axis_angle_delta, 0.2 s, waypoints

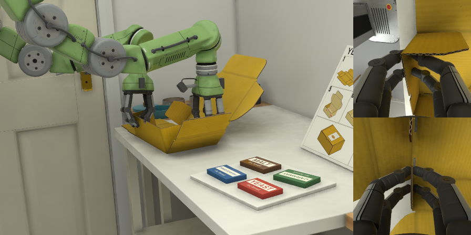R 596 -94 56, -3 0 -100, -15 99 0, 0, tips 19 -7 147, 18 8 146, -18 7 147, -18 -8 146. L 439 88 52, -13 -18 -97, 99 0 -13, 0, tips 19 3 144, 18 -9 146, -18 -7 147, -18 5 144. Base. Camera 10 -1593 467, 30 92 -23, 94 -33 -7

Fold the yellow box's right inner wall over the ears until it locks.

right position: 0.1 -0.2 0.0; rotation: -0.20 0.60 -0.77 0.1; thumb: 0.0 0.9 -0.4; index: 0.0 -1.1 -0.5; middle: 0.0 -1.3 -0.6; ring: 0.0 1.1 -0.6
left position: -0.2 0.0 -0.9; rotation: 0.58 0.66 -0.48 1.0; gripper: 0.0; thumb: 0.0 -2.0 -1.2; index: 0.0 3.5 -2.3; middle: 0.0 3.6 -2.4; ring: 0.0 -3.1 -2.0
base: 0.0 0.0 0.0
